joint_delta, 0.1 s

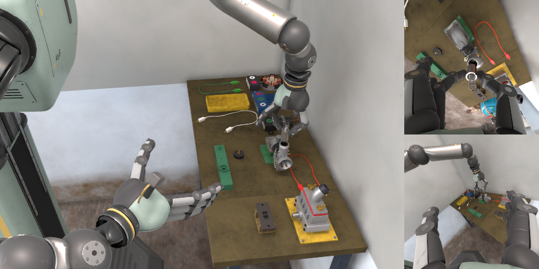R joints -39 40 48 131 -57 34 157, 384 -281 1081, 54 83 -14, 76 -55 -35, 126, tips 0 -75 145, 23 74 147, 0 74 147, -23 74 147. L joints 93 -4 -132 42 -62 33 -74, 675 80 881, -2 1 -100, 81 -59 -2, 17, tips 0 18 145, 23 -78 145, 0 -17 146, -23 -78 145. Torso joints 762. Camera 419 -775 1575, 1 77 -64, 100 -2 -1

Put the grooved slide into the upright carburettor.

L483488485471510510496485t500492498i500500500m500512496r500500500
